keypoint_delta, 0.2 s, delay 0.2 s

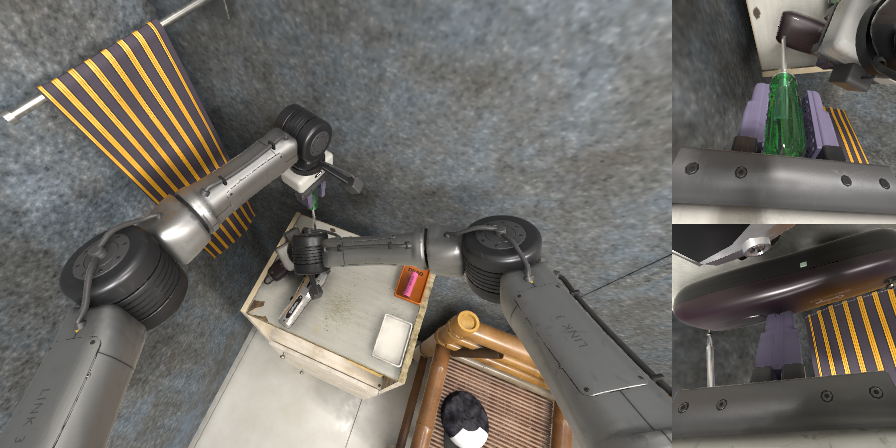R -104 715 348, -32 82 48, -83 0 -56, 0. L -54 566 400, 1 100 -1, -64 0 -77, 28. Base. Head -10 60. Camera 767, 0 87 50, 100 0 0

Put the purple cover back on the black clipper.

R500503500 L501505500509500536488500462 B500500500
